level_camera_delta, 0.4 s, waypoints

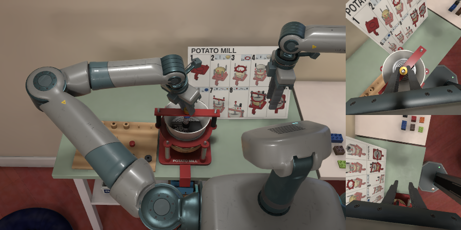R 343 862 801, 0 100 0, -1 0 -100, 38. L 65 921 813, 22 94 26, 76 0 -65, 25. Base. Camera 1131, 1 76 65, 100 -1 0

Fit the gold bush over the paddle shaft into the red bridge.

R500500500500500500500 L500500500500500500517 B500500500
